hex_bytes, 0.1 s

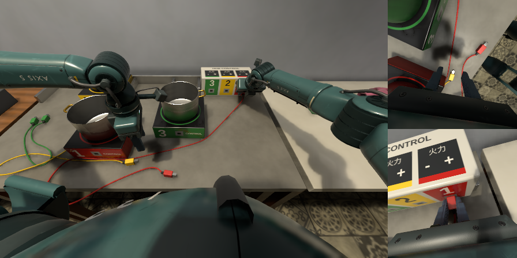R 236 411 600, 0 78 62, 100 0 0, 18. L -158 344 260, 0 100 0, 22 0 -98, 45. Base. Head 11 49. Camera 444, 0 75 66, 100 0 0

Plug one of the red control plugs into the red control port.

800800800800800800FFF800800800800800800979800800800800800
